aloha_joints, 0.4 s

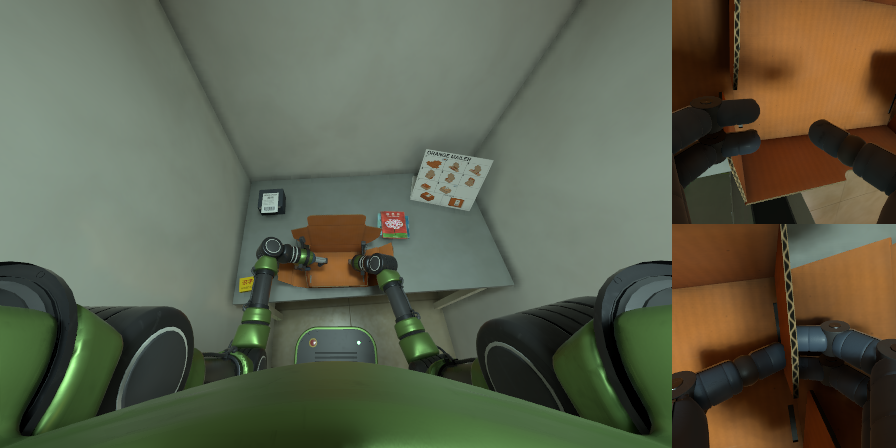R joints -12 -12 90 34 -54 80, 451 -119 804, 40 -13 -91, -4 -99 12, 0, tips 0 -5 128, 12 9 129, -12 8 130. L joints 0 -9 94 58 -85 83, 408 86 860, 6 -31 -95, 0 -95 31, 31, tips 0 25 129, 12 -24 131, -12 -23 130. Torso joints 755. Base. Head 0 60. Camera 97 0 1744, 50 0 -87, 0 -100 0
[0.003, -0.160, 1.634, 1.019, -1.477, 1.451, 0.25, 0.000, 0.025, 0.129, 0.012, -0.024, 0.131, -0.012, -0.023, 0.130, -0.216, -0.213, 1.576, 0.598, -0.938, 1.390, 0.00, 0.000, -0.005, 0.128, 0.012, 0.009, 0.129, -0.012, 0.008, 0.130, 0.755, 0.000, 0.000, 0.000, -0.001, 1.047]

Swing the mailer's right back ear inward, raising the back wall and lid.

[-0.008, -0.114, 1.549, 1.024, -1.456, 1.438, 0.26, 0.000, 0.024, 0.130, 0.012, -0.024, 0.131, -0.012, -0.025, 0.132, -0.215, -0.204, 1.558, 0.600, -0.945, 1.389, 0.00, 0.000, 0.006, 0.122, 0.012, -0.007, 0.121, -0.012, -0.005, 0.119, 0.755, 0.000, 0.000, 0.000, -0.002, 1.047]
